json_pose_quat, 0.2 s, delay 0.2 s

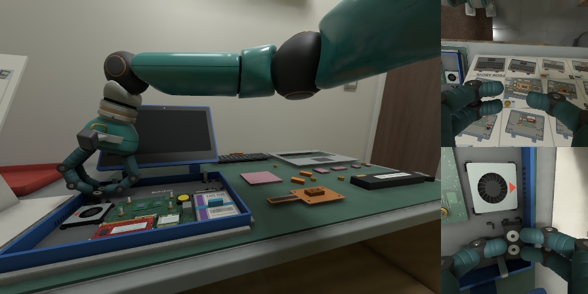R 510 141 25, -1 32 -95, 0 95 32, 14, tips 0 -17 130, 12 14 131, -12 14 131. L 371 342 248, 0 1 -100, 1 100 1, 24, tips 0 22 129, 12 -20 131, -12 -20 130. Base. Camera 188 -24 164, 95 -25 -18, -25 -97 0
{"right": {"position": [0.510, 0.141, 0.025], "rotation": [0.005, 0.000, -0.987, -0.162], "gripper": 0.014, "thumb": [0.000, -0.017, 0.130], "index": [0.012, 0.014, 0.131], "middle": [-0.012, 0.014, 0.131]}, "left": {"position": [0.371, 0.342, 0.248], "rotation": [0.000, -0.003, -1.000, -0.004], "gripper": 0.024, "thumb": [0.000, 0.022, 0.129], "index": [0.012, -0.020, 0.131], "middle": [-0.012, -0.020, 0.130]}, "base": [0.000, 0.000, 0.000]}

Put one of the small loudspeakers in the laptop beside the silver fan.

{"right": {"position": [0.510, 0.141, 0.026], "gripper": 0.025, "thumb": [0.000, -0.021, 0.130], "index": [0.012, 0.021, 0.131], "middle": [-0.012, 0.020, 0.131]}, "left": {"middle": [-0.012, -0.020, 0.131]}}
